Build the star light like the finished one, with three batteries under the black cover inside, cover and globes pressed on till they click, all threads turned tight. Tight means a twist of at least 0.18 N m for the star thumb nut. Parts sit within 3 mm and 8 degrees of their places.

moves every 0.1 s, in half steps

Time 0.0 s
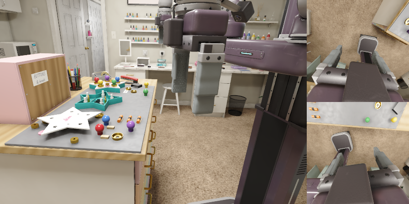C520 R511506491500600500480500598094e553399467 L515524321500600500481500598094e553412340

R502498500 L502498500
L503508510
L502524528
L501542548
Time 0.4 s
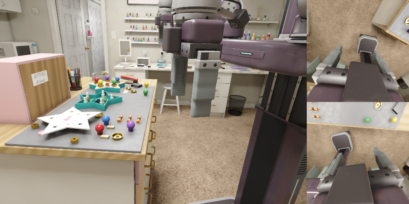C520 R511506491500600500480500598094e553399467 L515528325501600500481501598094e552413341

L501554562
L503560568
L501560570
L503562572
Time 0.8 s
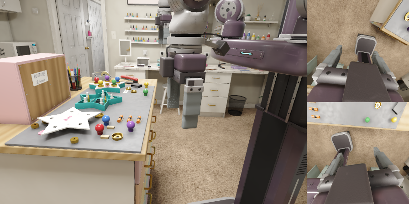C520 R511506491500600500480500598094e553399467 L515541339501600499481501598094e544419346

L501562570
L501556564
L502546552
L504530534
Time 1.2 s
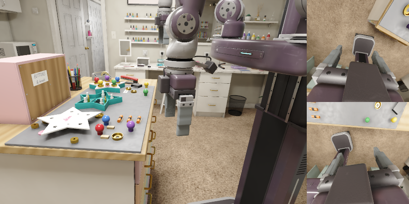C520 R511506491500600500480500598094e553399467 L515552352501600499481501598094e537428354

R504498498 L503512514
hold
hold
hold
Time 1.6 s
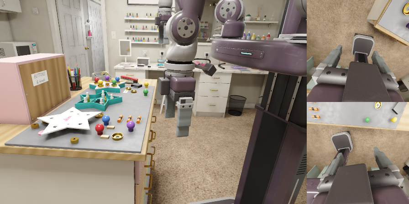C520 R511506491500600500480500598094e553399467 L515553353500600500481500598094e536429355

hold
hold
hold
L504498498
hold
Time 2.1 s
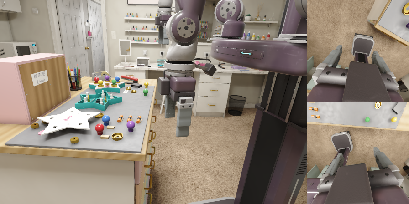C520 R511506491500600500480500598094e553399467 L515553353500600500481500598094e536429355

hold
L502498500
B504497496
B513491486
B525482472
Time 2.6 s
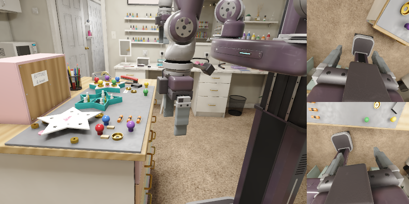C520 R511506493499600500482500598094e551399469 L512552355500600500483500599094e533429357

B536473460
B544467452
B547465449
B545467451
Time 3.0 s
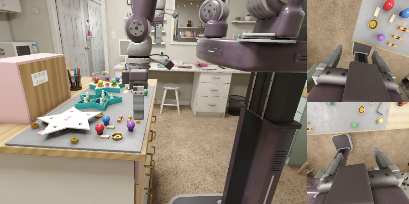C520 R502507515500600500495500600094e540399485 L485553378500600500496500600094e507429376

B539471457
B530478467
B518486479
hold
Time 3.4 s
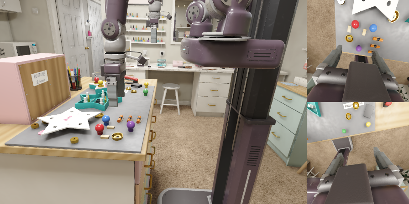C520 R498507532500600500505500600094e534399497 L468553397500600499506501600094e490429393

hold
hold
hold
hold
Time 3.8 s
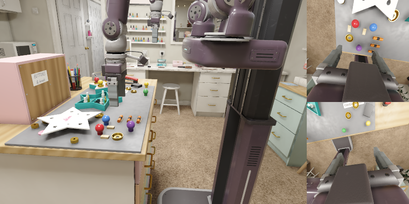C520 R500506531499600500505500600094e534399497 L469552396500600500506500600094e490429393

L496500504
hold
hold
hold
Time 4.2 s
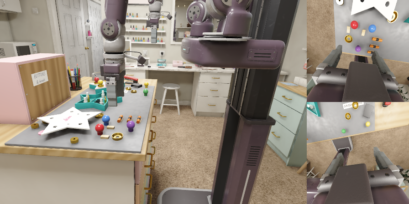C520 R499507532500600500505500600094e534399498 L468552397500600500506500600094e490429393

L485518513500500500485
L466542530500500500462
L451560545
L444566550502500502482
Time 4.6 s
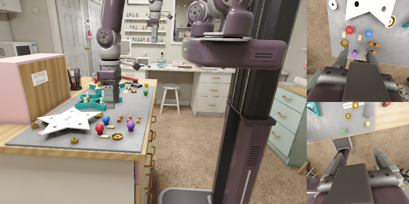C520 R499506531500600500505500600094e534399497 L462560402501600499506501600056e485437398

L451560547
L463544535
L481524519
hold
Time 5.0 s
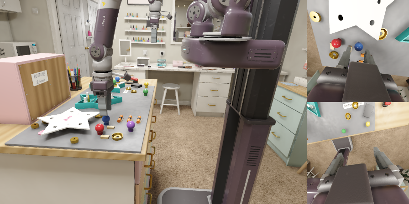C520 R499506531500600500505500600094e534399497 L453570410500600500506500600043e480449403

hold
hold
L497498516
L494498534
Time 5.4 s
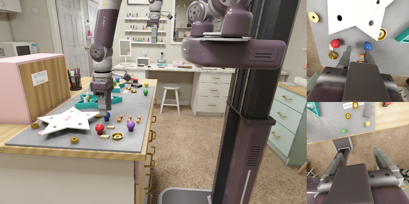C520 R499506531500600500505500600094e534399497 L453570411500600500506500600043e480449403

L493498540
L495496536
R502498498 L498496522
hold
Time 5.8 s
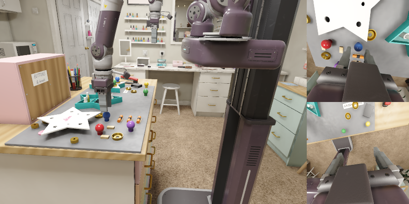C520 R499507532500600500505500600094e534399497 L451570419500600500506500600043e481450408

hold
hold
hold
L500516498
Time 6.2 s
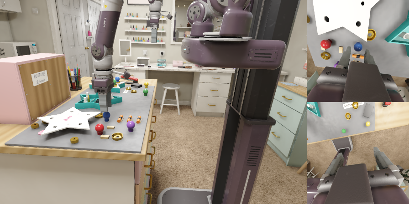C520 R499506531500600500505500600094e534399497 L452570418500600500506500600043e481450408

L500532498
L500540498
L500536498
L502524498
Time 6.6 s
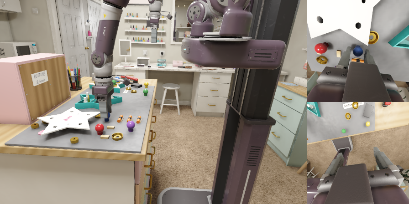C520 R499506531500600500505500600094e534399497 L451578418500600500506500600043e479457409

L502510498
L502502498
hold
hold
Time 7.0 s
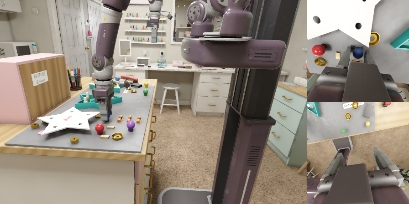C520 R499506531500600500505500600094e534399497 L451579418500600500506500600043e479459409

L502498498500500500472
hold
hold
hold
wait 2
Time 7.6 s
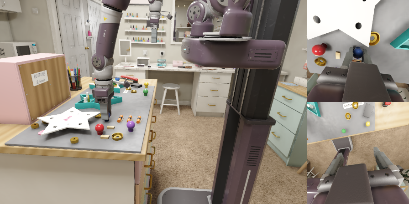C520 R499506531500600500505500600094e534399497 L451579418500600500506500600029e479458409

L502474500
L504452506
L510448533
L518466559
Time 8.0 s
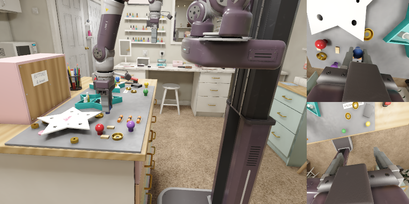C520 R499506531500600500505500600094e534399498 L452571423499600500506500600029e481452410

L519500568
L518532559
L511542539
L505534518
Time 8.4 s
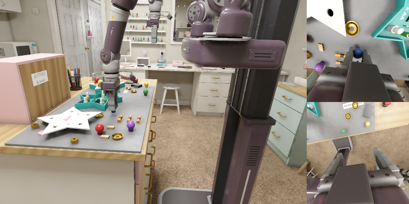C520 R499507532500600500505500600094e534399498 L455577434500600499506501600029e483457419

L504522504
L504512498
L502504498
hold
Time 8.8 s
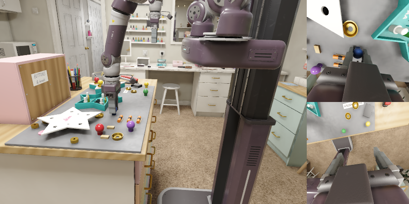C520 R499506531500600500505500600094e534399497 L455579435500600500506500600029e483460420

hold
hold
hold
L502500498500500500512
hold
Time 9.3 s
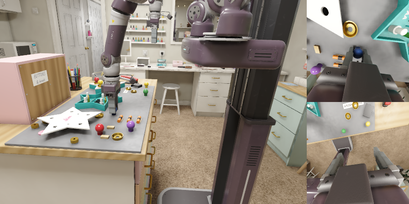C520 R499506531500600500505500600094e534399497 L455579435500600500506500600034e483460420

hold
hold
L502484498
L502462498
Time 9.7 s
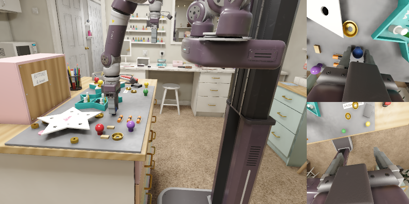C520 R499507532500600500505500600094e534399497 L455578435500600500506500600041e483459420

L501448482
L499448454
L495464427
L494486411
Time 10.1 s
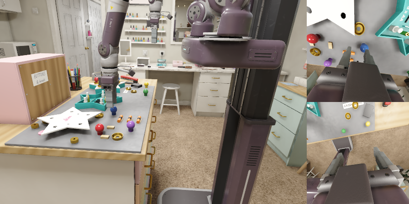C520 R499506532500600500505500600094e534399497 L455569426500600500506500600041e483449413

L495500403
L495504399
L497504404
L495502403
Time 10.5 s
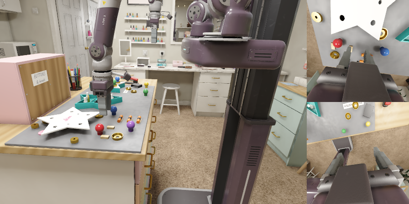C520 R499506531500600500505500600094e534399498 L454569409500600501506499600041e480448400

L496502414
L499502430
L499502454
L499500480
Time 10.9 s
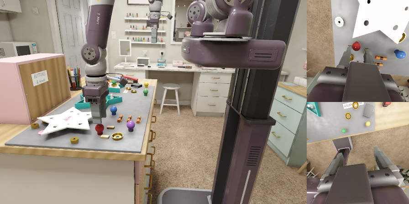C520 R499506531500600500505500600094e534399498 L453570392500600501506499600041e478448390

hold
hold
hold
L500516498
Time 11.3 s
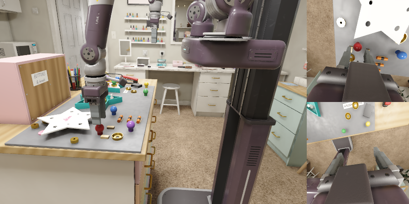C520 R499506531500600500505500600094e534399498 L453570391500600500506500600041e478448389

L500532496
L500540496
L500536498
L502524498
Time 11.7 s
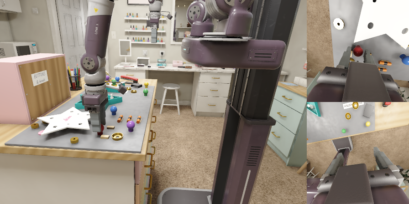C520 R499506531500600500505500600094e534399497 L452577391500600500506500600041e476455389

L502510500
L502502500
hold
hold
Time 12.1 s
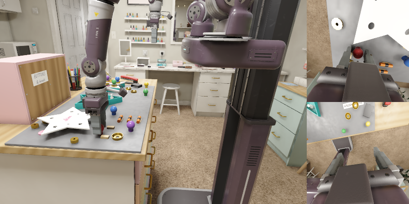C520 R499506531500600500505500600094e534399497 L452579391500600500506500600041e476456389

L500498498500500500474
hold
hold
hold
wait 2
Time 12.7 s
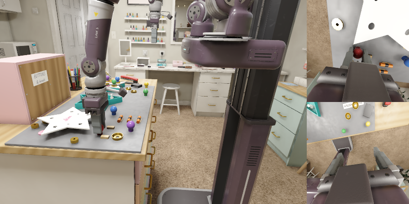C520 R499506531500600500505500600094e534399497 L452579391500600500506500600029e476456389

L502472498
L499446490
L489448461
L481468432
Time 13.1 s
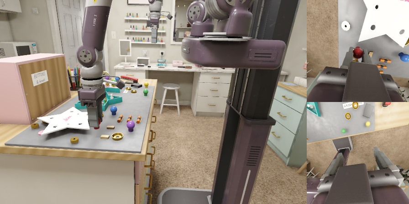C520 R499507532500600500505500600094e534399497 L450571386500600500506500600029e478449386

L481504434
L486534451
L492540473
L499532490
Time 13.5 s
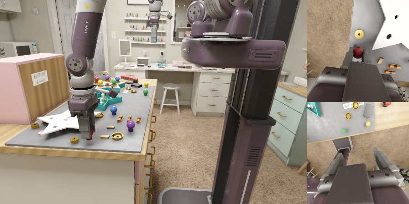C520 R499506531500600500505500600094e534399498 L447576377501600500506500600029e476455379

L502522498
L504514500
L502506500
hold
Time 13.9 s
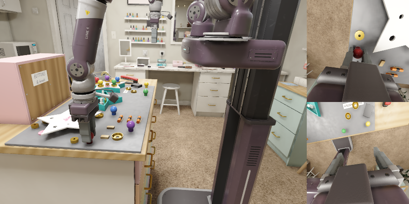C520 R499506531500600500505500600094e534399497 L447579377500600500506500600029e475458379

hold
L502500498500500500512
hold
hold
hold
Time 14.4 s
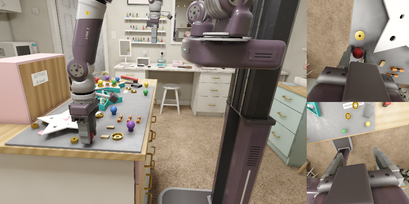C520 R499506531500600500505500600094e534399498 L448579377500600500506500600041e475458379

R500500494500498500496 L502492500
R494514473500490500500 L502466500
R486530447500480500494 L504438496
R479542424500470500500 L516418479500492500500
